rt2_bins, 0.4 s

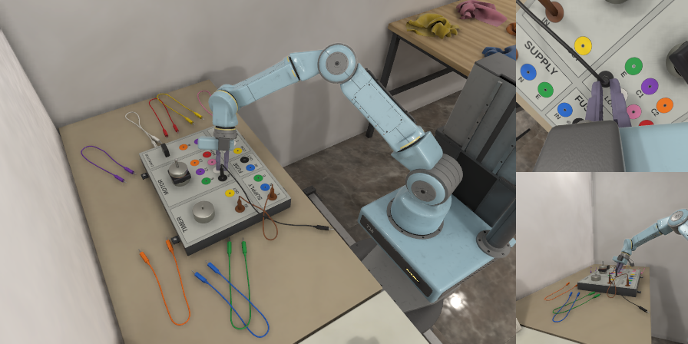R 518 -376 87, 32 43 -84, 86 -50 8, 11. Base. Camera 795 353 918, -32 -59 -74, -87 49 -2

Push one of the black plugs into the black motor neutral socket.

0 128 128 114 127 130 128 255 128 128 128
